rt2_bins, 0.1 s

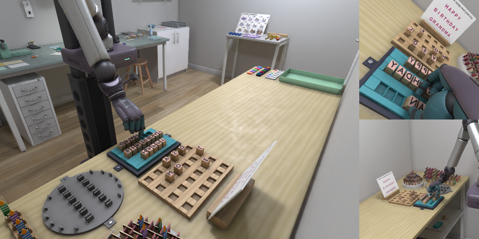R 489 -147 61, 1 0 -100, 100 4 1, 12, tips 15 28 124, 16 66 125, 7 45 63, -10 42 56, -22 41 51. Camera 1024 -537 503, -55 66 -51, 76 65 2

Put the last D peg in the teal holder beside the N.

0 138 132 128 128 128 128 221 128 127 128 128 128 128 128 128 131 128 128 130 128 127 129
